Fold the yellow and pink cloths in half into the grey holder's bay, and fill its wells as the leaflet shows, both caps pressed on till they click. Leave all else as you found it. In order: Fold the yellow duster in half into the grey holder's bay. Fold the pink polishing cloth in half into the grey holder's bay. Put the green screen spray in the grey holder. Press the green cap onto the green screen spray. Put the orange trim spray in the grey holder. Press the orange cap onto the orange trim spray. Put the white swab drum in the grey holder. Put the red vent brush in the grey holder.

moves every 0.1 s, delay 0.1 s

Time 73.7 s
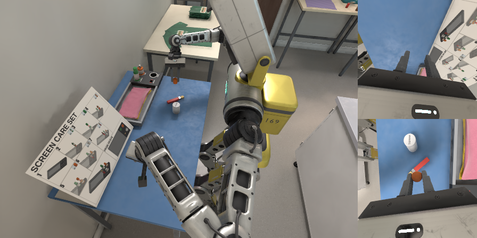C550 R492679470495588453401501513024e565631512 L468659330475593527407469521040e526618259

R465500527500528500500
R465500527501527500500e491499499
R465500528501527501500
R466500528501527501500
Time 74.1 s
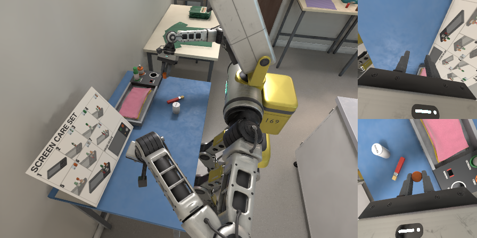C550 R477679482476588460415501553024e561632511 L468659330475593527407469521040e526618259

R466500528500527500500
R466500528500528500500
R466501529501528500500
R467500529501527500500
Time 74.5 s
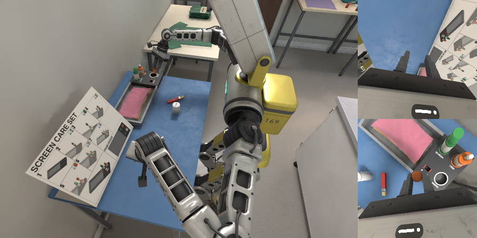C550 R462679495462588473444501583024e554633509 L468659330475593527407469521040e526618259

R467500529501527501500
R467500529501528501500
R467500530501528500500
R469500528501526500500
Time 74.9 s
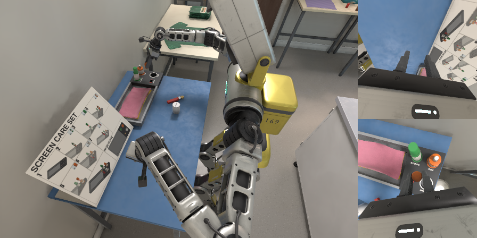C550 R447679508454588492483501599024e542634505 L468659330475593527407469521040e526618259

R476504522501521500500
R484506515501515500500
R491505508501508500500
R497502503
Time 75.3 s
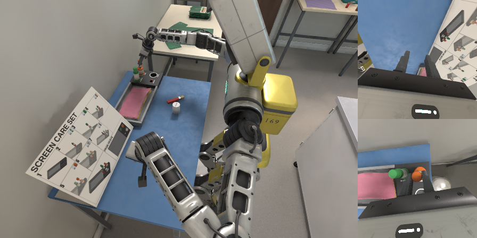C550 R438680517454588505512500599024e534634500 L468659330475593527407469521040e526618260

hold
R500500500
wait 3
R500501500
R499503499
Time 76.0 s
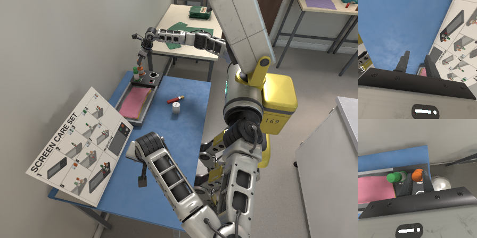C550 R437681517454588506513500599024e533634500 L468659330475593527407469521040e526618259

R499505499
R500506499
R500506500
R500506500
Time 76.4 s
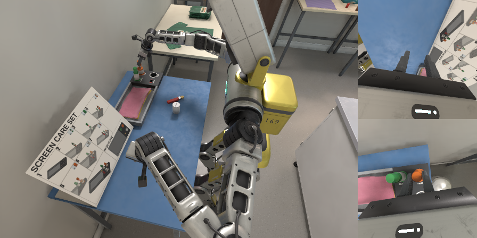C550 R437683517454588506513500599024e533635499 L468659330475593527407469521040e526618259

R500505500
R500505500
R500505500
R500506500
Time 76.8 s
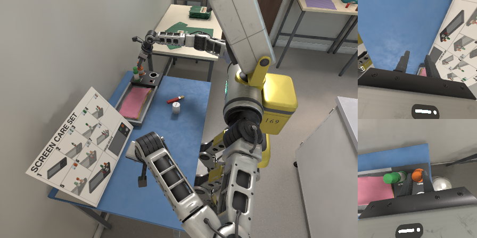C550 R437685517454588506513500599024e533636499 L468659330475593527407469521040e526618259

R500506500
R500506500
R500505500
R500505500
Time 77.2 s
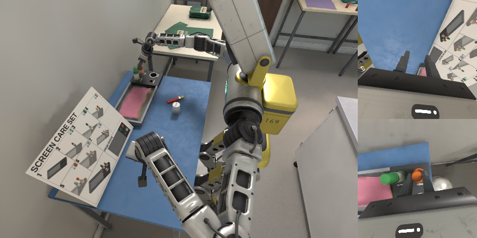C550 R437688517453588506513500599024e533637499 L468659330475593527407469521040e526618259

R500507500
R500510500
R501512500
R499501500500500500500
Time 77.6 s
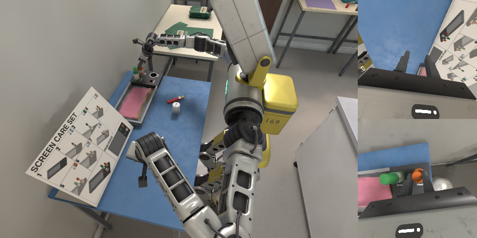C550 R437688517453588506513500599024e533637499 L468659330475593527407469521040e526618259

hold
R499501500
hold
hold
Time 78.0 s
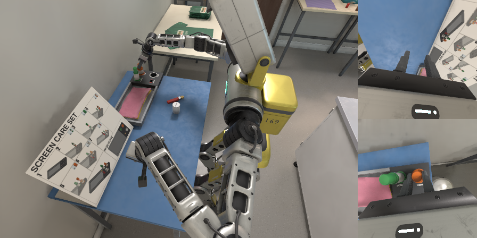C550 R437688517453588506513500599024e533637499 L468659330475593527407469521040e526618259

hold
R501501500499500499520
hold
hold
hold
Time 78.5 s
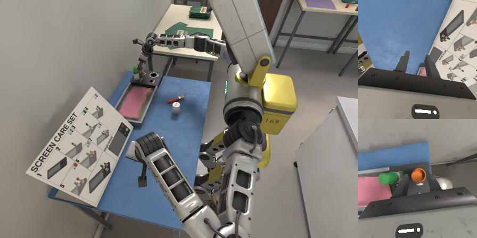C550 R437688517454588506513500599044e533637499 L468659330475593527407469521040e526618259

R500499500
R500498500
hold
R500498500
hold
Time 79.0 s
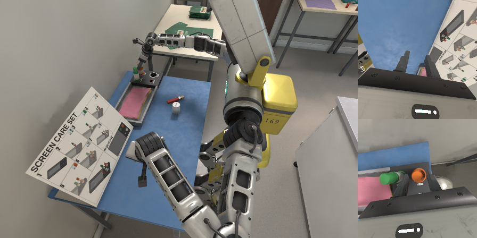C550 R437688517453588506513500599044e533636499 L468659330475593527407469521040e526618260

hold
R500487500
R501474498500499500505
R508468488500494500500
